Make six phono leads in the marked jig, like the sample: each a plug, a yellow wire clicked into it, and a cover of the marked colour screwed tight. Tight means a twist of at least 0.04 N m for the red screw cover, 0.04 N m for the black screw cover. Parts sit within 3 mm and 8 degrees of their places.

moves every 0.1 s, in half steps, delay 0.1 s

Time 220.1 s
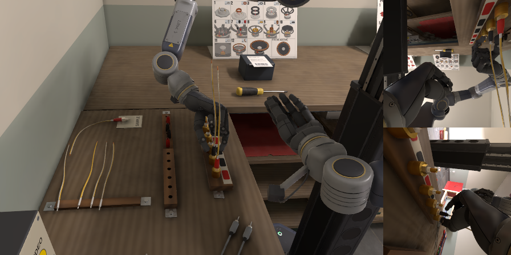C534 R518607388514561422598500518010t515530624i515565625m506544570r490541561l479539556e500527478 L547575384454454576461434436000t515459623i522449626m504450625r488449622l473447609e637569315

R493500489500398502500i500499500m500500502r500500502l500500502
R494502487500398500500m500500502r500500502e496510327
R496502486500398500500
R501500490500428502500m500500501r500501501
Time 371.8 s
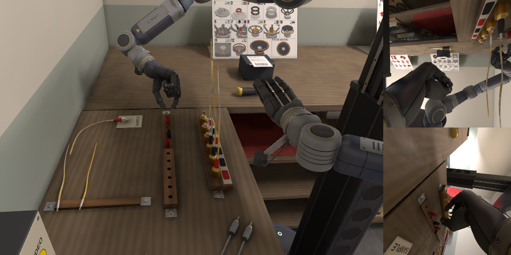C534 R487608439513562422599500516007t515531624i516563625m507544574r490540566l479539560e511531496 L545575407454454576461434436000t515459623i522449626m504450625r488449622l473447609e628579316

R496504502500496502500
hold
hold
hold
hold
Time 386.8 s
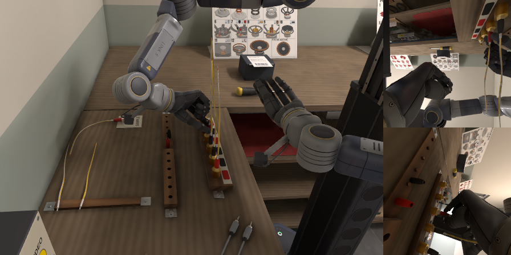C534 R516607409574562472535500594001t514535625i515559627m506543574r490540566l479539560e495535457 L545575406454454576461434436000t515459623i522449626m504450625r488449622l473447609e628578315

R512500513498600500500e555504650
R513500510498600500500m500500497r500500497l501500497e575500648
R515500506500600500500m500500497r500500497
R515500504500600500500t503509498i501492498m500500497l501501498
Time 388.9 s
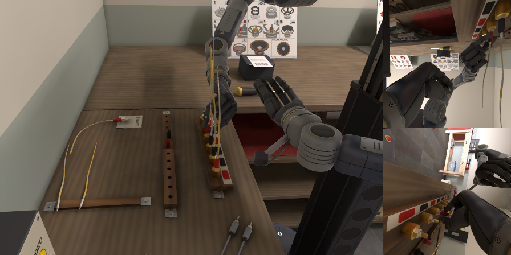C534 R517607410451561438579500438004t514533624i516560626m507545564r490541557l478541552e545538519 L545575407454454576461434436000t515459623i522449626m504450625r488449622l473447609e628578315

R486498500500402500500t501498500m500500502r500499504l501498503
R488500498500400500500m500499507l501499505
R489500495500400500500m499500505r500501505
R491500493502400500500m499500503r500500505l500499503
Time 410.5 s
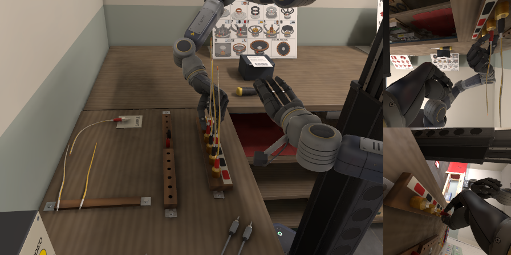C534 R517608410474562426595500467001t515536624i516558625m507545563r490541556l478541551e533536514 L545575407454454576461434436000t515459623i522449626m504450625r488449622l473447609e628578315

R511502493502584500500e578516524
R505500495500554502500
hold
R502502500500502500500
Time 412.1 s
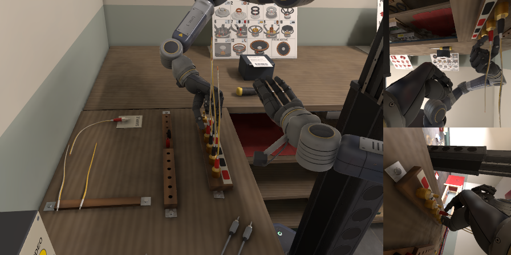C534 R516607410505561421600500506007t515532624i515562626m507544564r490542557l478541552e519535504 L545575407454454576461434436000t515459623i522449626m504450625r488449622l473447609e628578315

R493502493502400502500m499500506r500499505l501498504
R493500491502400502500r500499504
R495500489502400502500m499501504r500500502
R496502486502400502500m500500502r500500502l500500502
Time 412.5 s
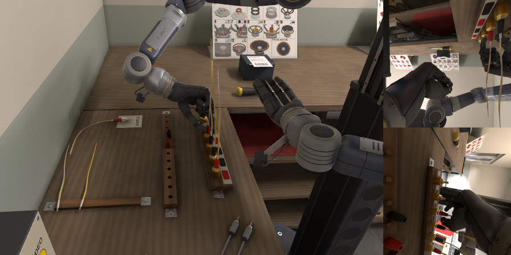C534 R515607410557561446568501573007t515531624i515563626m506543571r490540564l479539557e499535474 L545575407454454576461434436000t515459623i522449626m504450625r488449622l473447609e628578315

R499502490502426502500m500500502
R502502498502466502500
hold
R503502506500500500500
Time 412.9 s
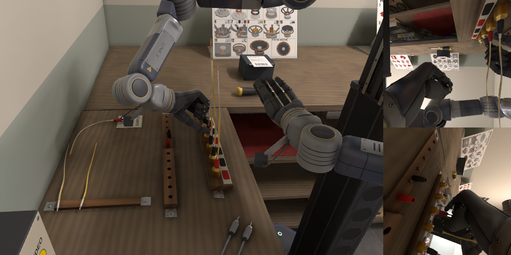C534 R515607409577562482523500597007t515531624i515563626m506543573r490540566l478539559e494534451 L545575406454453576461434436000t515459623i522449626m504450625r488449622l473447609e628578315

hold
R502500500t500502501i500495500
Rt500504501i500494500
R502500502t501505500i501493500e500492500
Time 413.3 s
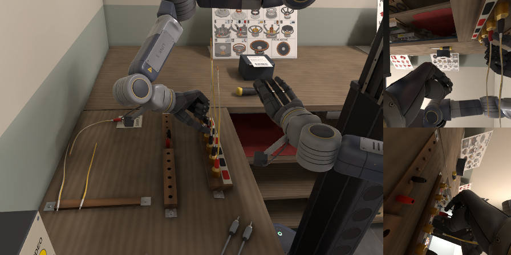C534 R515607409577561482523500597007t515531624i515562626m506543574r490540566l478539559e494535451 L545575407454454576461434436000t515459623i522449626m504450625r488449622l473447609e628578315

Rt500506500i501493500
R502502502498504500500t500502499i500497499
R505502505498538500500t501506498i501493497
R507502511500578500500t502510496i502490495m500500497r500500497l501501497
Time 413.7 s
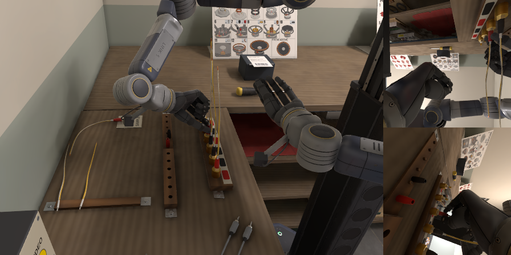C534 R515607409576562481524500597001t514534625i516557627m506543574r490540566l478539559e494534452 L545575407454454576461434436000t515459623i522449626m504450625r488449622l473447609e628578315

R508502515500596500500
R510502515500598500500t502510497m500500497r500500497
R513500510500600500500i501491497m500500497r500500497l500500498e573502646
R515500506500600500500m500500497l500500498e592502640
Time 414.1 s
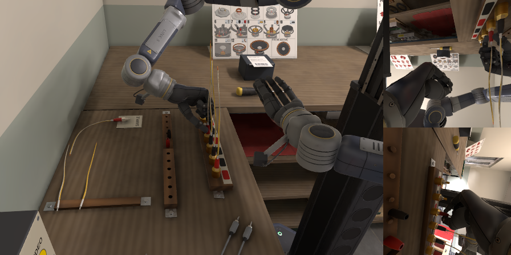C534 R516608410549562438578500563000t513535624i516556625m506543571r490540563l479540556e501536480 L545575407454454576461434436000t515459623i522449626m504450625r488449622l473447609e628578315

R515500504500600500500m500500497r500500497l500501498e609504627
R514502502498600500500e623506612
R514502500498600500500m500500497r500501497l500501498
R516500496500600500500
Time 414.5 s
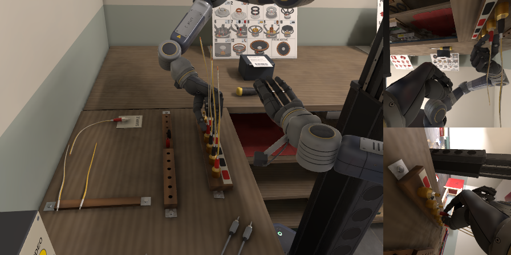C534 R517608410493561421600500492000t514535624i516557625m506544568r490540559l478541554e524536508 L545575407454454576461434436000t515459623i522449626m504450625r488449622l473447609e628578315

R513500494500594500500m500500497r500501498l500501498
R511502495500588500500e590518527
R507500495500564500500e558520513
R504500500500530500500t502509498m500501498r499501499e525512503
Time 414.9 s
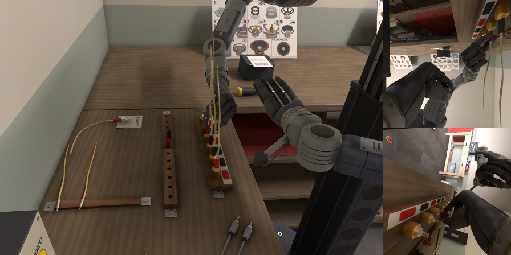C534 R517608410443561445570500428000t513535624i516557626m506544564r490541557l478542552e548538519 L545575407454454576461434436000t515459623i522449626m504450625r488449622l473447609e628578315

hold
hold
hold
R500500502t501506498i501493498
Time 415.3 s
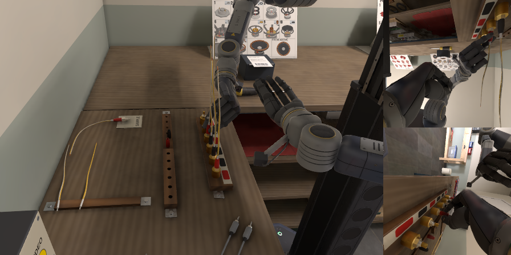C534 R517608410437561453560500420000t514536624i516557626m506545563r490542556l478542551e551540520 L545575407454454576461434436000t515459623i522449626m504450625r488449622l473447609e628578315

R500498502500494500500t500502499i500497499
R497498504502462500500t500499500i500501500e469484494
R493498507502430502500t500498500i500502500e440482485
R489498507500412500500t500497500i500503500e405482468
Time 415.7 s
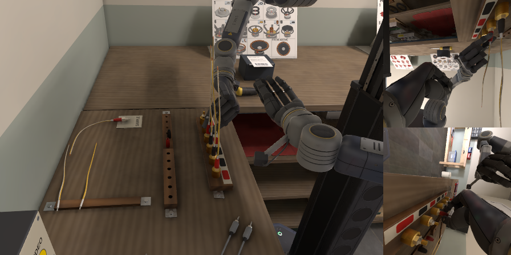C534 R517608410443562446569500427002t513535624i516558626m506545563r490542556l478542551e548538520 L545575407454454576461434436000t515459623i522449626m504450625r488449622l473447609e628578315

R489498505500404500500t500495500i499503499e380486447
R488498501500402500500t501497500i499504499m500499505r500500503l501498503e369490424
R490500497500402500500i499503500m500499504r500499504l500499503
R489500495500400500500i500501500m500499507r500498507l500498505
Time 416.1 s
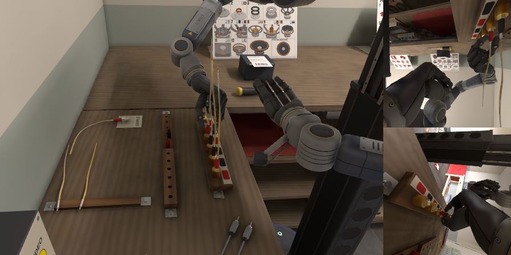C534 R516607411491561422599501489008t514531624i515562625m506544564r490542557l478541552e525535509 L545575407454454576461434436000t515459623i522449626m504450625r488449622l473447609e628578315

R491500493502400500500t501500500m500500504l500499503
R493500491502400500500m500500503r500499505l500500503
R495500489502400502500m500500502r500500502l501500502
R497502488500400502500m500500502r500500502
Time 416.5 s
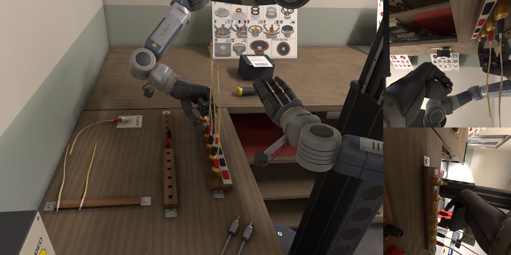C534 R515607410547561437580500560008t515531624i515564625m506543570r490540564l478540557e502535481 L545575407454454576461434436000t515459623i522449626m504450625r488449622l473447609e628578315

R497502488500402502500m500500502l501500501
R499502492502430502500m500500502l500500501
R502502498502470502500m500500502
Rm500500502
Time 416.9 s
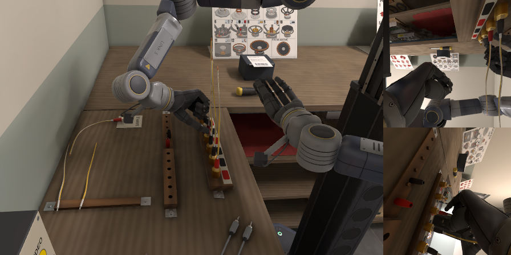C534 R515607409576561479526501597008t515530624i515564625m507543572r490540566l479540559e494534453 L545575406454454576461434436000t515459623i522449626m504450625r488449622l473447609e628578315

hold
hold
hold
hold
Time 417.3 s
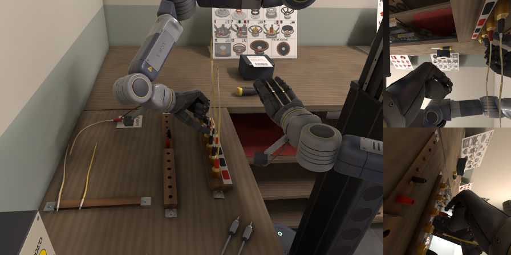C534 R515607409576562481523500597008t515530624i515564625m507543574r490540566l478540559e494534452 L545575407454454576461434436000t515459623i522449626m504450625r488449622l473447609e628578315

R504498500t500505500i500495500
R504498500500498500500
R502500502t500505500i500495500
R502502502500506500500t500504500i501495500
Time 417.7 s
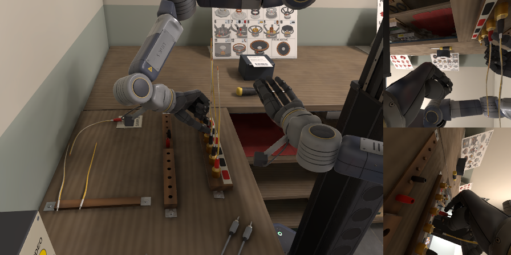C534 R516607409577562482523500597003t515534624i516560626m507543574r490540566l478540559e494534452 L545575407454454576461434436000t515459623i522449626m504450625r488449622l473447609e628578315

R503502508500542500500t500499500e505500554
R505502511500580500500t501504499i501496499r500500499e516500609
R508502515500598500500t502509497i501492497m500500497r500500497l501500498
R512500515500600500500t502510497
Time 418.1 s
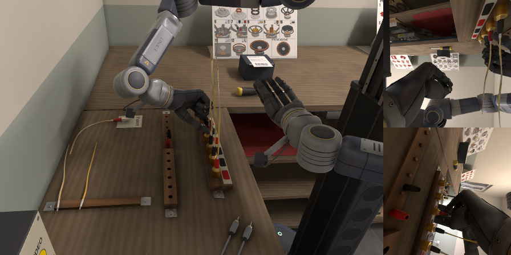C534 R516608409568562460551500586001t514534625i516558626m507543574r490540566l478540559e496534464 L545575406454454576461434436000t515459623i522449626m504450625r488449622l473447609e628578315

R513500510500600500500t503511497i501492497m500500497r500500497l501501497
R515500506500600500500t503510497m500500497r500500497
R517500504500600500500m500500497r500500497l501500498
R516500502498600500500t502510497i501491497m500500497r500500497l500500498
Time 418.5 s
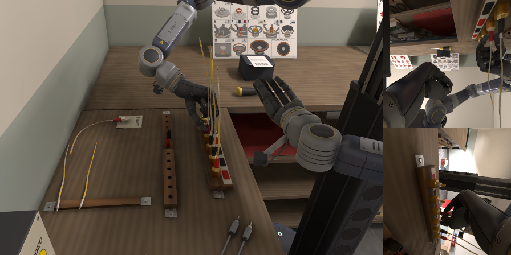C534 R516608410521562425596500527000t514535624i516557625m507543570r490540562l479540556e511535496 L545575407454454576461434436000t515459623i522449626m504450625r488449622l473447609e628578315

R516500498498600500500
R516500496500598500500m500500497r500501497l500500498
R513500494500594500500
R511500493500588500500m500500497r500501498l500501498e586514527
